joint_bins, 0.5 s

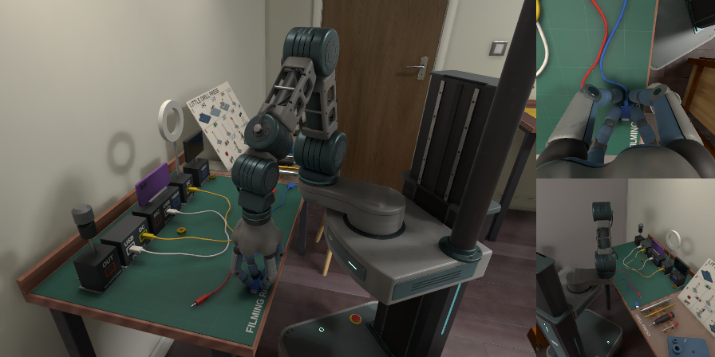R joints 52 -90 11 130 0 40 -65, 391 44 821, -1 -2 -100, -22 98 -1, 26, tips 0 -21 158, 21 0 158, 0 25 159, -24 0 159. Torso joints 522. Base. Camera 552 588 1361, -29 -84 -46, -95 32 0

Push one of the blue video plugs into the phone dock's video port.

128 127 126 128 128 129 128 15 128 129 126 125 128 125 128 124 125 132 128 125 128 128 128 128
